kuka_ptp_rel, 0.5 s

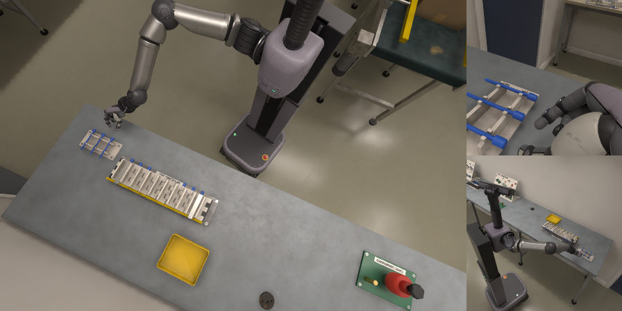R joints 120 55 22 85 39 36 -19, 611 -427 74, 62 16 -76, 25 -97 0, 12, tips 13 22 105, 13 56 106, 5 37 62, -8 34 56. Torso joints 799. Base. Camera 608 157 912, -25 -13 -96, -62 78 5

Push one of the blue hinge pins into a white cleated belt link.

PTP_REL {A1 -9.88, A2 -6.39, A3 3.39, A4 -9.60, A5 1.14, A6 -3.34, A7 3.49}
GRIP(10.8)
